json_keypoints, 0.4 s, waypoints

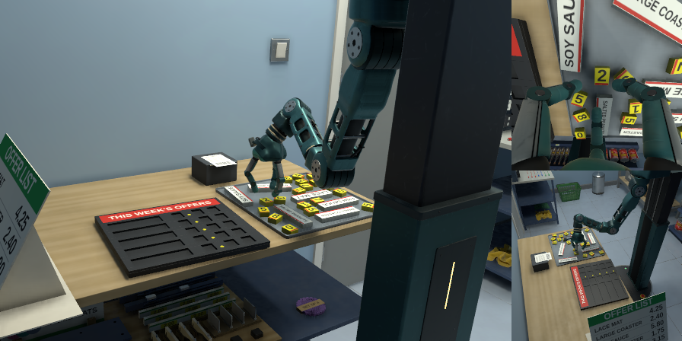R 487 -36 845, -1 1 -100, -47 -88 0, 54, tips 0 -35 152, 31 18 152, -31 18 153. Base. Camera -674 781 1377, 79 -52 -32, -54 -84 5
{"arm": {"points": [488.1, -36.2, 964.8, 504.5, -2.8, 844.8, 469.8, -68.4, 844.7], "thumb": [0.0, -34.6, 152.5], "index": [31.0, 17.9, 152.4], "middle": [-31.0, 17.9, 152.7]}, "base": [0.0, 0.0, 0.000]}

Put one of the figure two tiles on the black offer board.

{"arm": {"points": [501.5, -47.1, 947.8, 512.9, -26.2, 827.9, 490.3, -67.0, 827.7], "thumb": [0.0, -19.0, 147.4], "index": [12.5, 7.3, 145.3], "middle": [-12.3, 6.8, 145.6]}, "base": [0.0, 0.0, 0.001]}
